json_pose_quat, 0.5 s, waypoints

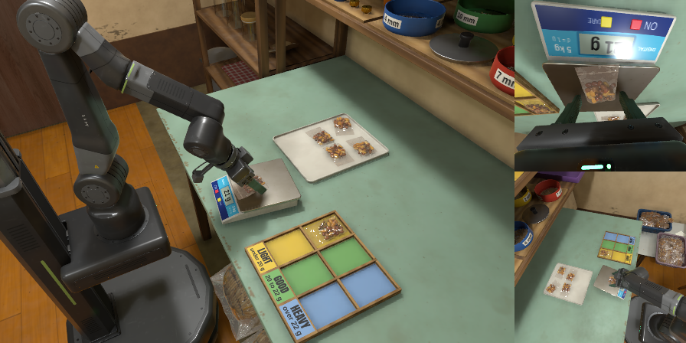R 434 -180 60, 54 0 -84, 0 100 0, 70. Base. Camera 161 -865 781, 28 68 -68, 90 -42 -5
{"arm": {"position": [0.434, -0.180, 0.060], "rotation": [0.279, -0.002, 0.960, 0.000], "gripper": 0.070}, "base": [0.000, 0.000, 0.000]}

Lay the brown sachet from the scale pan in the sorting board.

{"arm": {"position": [0.434, -0.180, 0.061], "gripper": 0.054}}
